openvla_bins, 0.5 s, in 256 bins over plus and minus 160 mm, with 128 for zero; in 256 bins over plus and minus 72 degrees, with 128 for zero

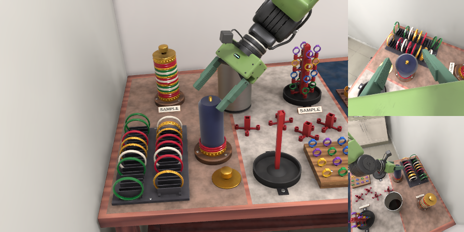R 84 -47 908, -65 75 15, -56 -60 56, 79. Base. Camera 1515, -10 -82 -57

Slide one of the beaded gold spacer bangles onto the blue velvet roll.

97 131 86 152 122 99 195 128 128 128
